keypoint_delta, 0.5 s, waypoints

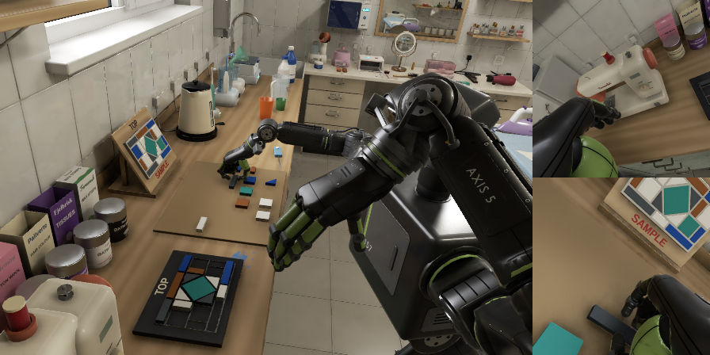R -63 706 1240, 0 100 0, -99 0 12, 11, tips 17 29 106, 18 66 108, 7 44 74, -10 40 66, -21 39 60. L 95 340 432, 0 100 0, 98 0 20, 96, tips 15 12 123, 21 -106 124, 4 -106 125, -13 -107 122, -28 -104 102. Base. Camera 725, 4 48 87, 100 -7 0

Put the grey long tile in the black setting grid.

R500506498503500499494500500t500500500i499500499m500500500r500500499l500500501 L500500500 B500500500
